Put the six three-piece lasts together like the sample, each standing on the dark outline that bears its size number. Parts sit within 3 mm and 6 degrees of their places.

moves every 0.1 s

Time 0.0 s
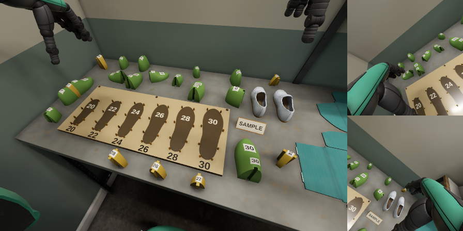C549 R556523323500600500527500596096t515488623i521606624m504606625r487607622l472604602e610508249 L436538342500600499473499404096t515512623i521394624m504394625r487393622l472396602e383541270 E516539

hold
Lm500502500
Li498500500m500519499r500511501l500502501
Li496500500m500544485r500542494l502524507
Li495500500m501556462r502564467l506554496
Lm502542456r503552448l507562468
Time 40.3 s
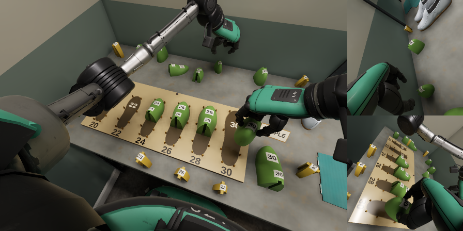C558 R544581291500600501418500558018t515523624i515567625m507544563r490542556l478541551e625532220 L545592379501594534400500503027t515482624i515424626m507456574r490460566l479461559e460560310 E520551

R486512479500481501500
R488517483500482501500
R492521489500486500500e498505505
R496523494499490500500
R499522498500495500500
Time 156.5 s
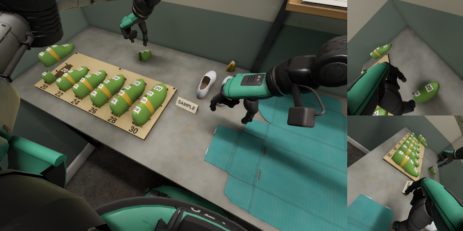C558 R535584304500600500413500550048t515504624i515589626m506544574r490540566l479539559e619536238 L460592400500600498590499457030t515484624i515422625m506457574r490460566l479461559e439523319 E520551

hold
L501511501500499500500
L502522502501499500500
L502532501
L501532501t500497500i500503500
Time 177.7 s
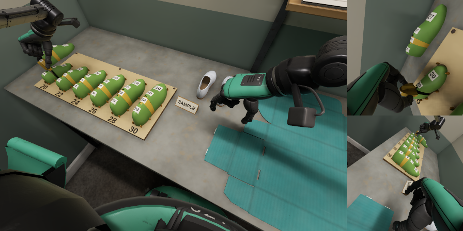C558 R535584304500600500413500550048t515504624i515589626m506544574r490540566l479539559e619536238 L368594374475585454587500451013t515473624i515434625m507455562r490458556l478458551e401526302 E520551

L500506500
L501506500
L500506500
L500505500
L500505500
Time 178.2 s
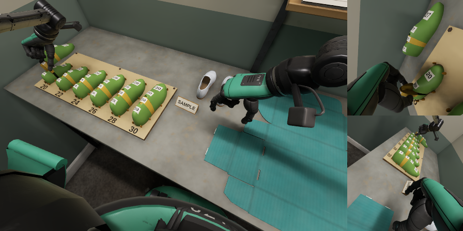C558 R535584304500600500413500550048t515504624i515589626m506544574r490540566l479539559e619536238 L368598374475585454587500451013t515473624i515434625m507455562r490458556l478458551e401527302 E520551

L500505499
L500506499
L500506500
L500505500
L500505500500499500500
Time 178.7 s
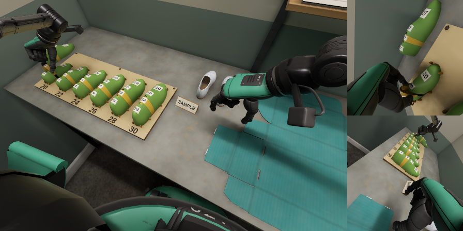C558 R535584304500600500413500550048t515504624i515589626m506544574r490540566l479539559e619536238 L368601373475585454587500451013t515473624i515434625m507455562r490458556l478458551e402529303 E520551

L500505500
L500506500
L500505500
L500505500
L500505500
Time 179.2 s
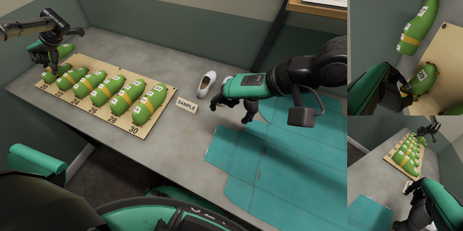C558 R535584304500600500413500550048t515504624i515589626m506544574r490540566l479539559e619536238 L368603373475585454588500452013t515473624i515434625m507455562r490458556l478458551e403530304 E520551

L500506500
L501506500
L501505500
L500503500
hold
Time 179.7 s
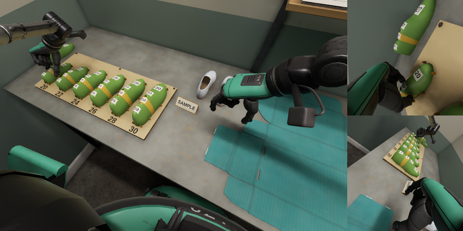C558 R535584304500600500413500550048t515504624i515589626m506544574r490540566l479539559e619536238 L368606374475585454588500452013t515473624i515434625m507455562r490458556l478458551e404531305 E520551

hold
hold
Rt500494500i500506500 Lt501491498i502509498
Rt500489500i500511499 Lt501500500i500500501
Rt500485499i500515498 Lt500501500i500499500
Lt500502500i500499500
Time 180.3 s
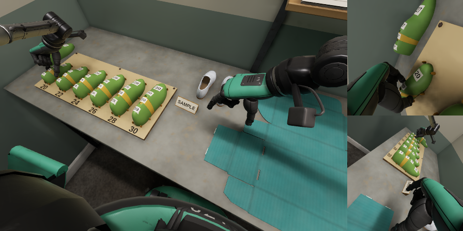C558 R535584304500600500413500550068t515491624i515603624m506544574r490540566l479539559e619536238 L368606374475585454588500452016t514475624i515432626m507455562r490458556l478458551e404531305 E520551

Lt500502500i500498499
Lt500502500i500498500
Lt501506500i500493500m500501504r500500503l500501503
Li500494500m500501506r500501504
Lt501504500i500496500r500503504l501502506
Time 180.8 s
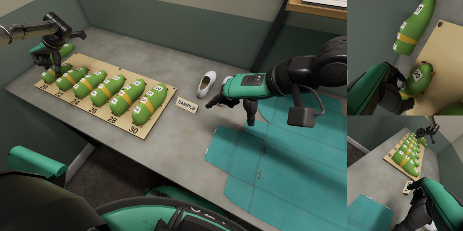C558 R535584304500600500413500550072t515488623i515606624m506544574r490540566l479539559e619536238 L368606374475585454588500452025t515481624i515426625m507456567r490458559l478459553e404531304 E520551

Lm499500506r500501505l501501504
L500499500m499500506l500500503
Lr500500504l500500502e502496502
L500493500r500500502l500500502
L500485500m500500501r500500502
